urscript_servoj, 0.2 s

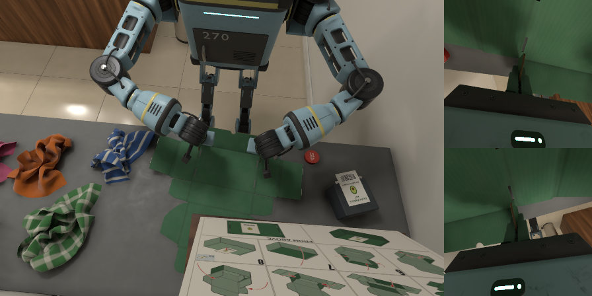R joints 95 21 -91 89 -83 91 -108, 416 -71 50, -36 1 -93, -9 -100 2, 3. L joints 101 31 -99 90 100 -89 53, 437 156 52, -35 4 -94, -10 -99 0, 2. Torso joints 467. Base. Camera 858 29 896, -44 -2 -90, -10 99 3
servoj([1.6494, 0.3729, -1.5949, 1.5488, -1.4502, 1.5831, -1.8784]) # right
rq_move(249) # right
servoj([1.7613, 0.5325, -1.7335, 1.5735, 1.7439, -1.5550, 0.9271]) # left
rq_move(249) # left
set_torso([0.467])
set_base([0.000, 0.000, 0.0000])

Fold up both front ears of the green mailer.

servoj([1.6140, 0.3230, -1.5719, 1.4160, -1.3526, 1.6283, -1.9421]) # right
rq_move(196) # right
servoj([1.7347, 0.4868, -1.7344, 1.4347, 1.8306, -1.6569, 0.8329]) # left
rq_move(196) # left
set_base([0.000, 0.000, 0.0002])
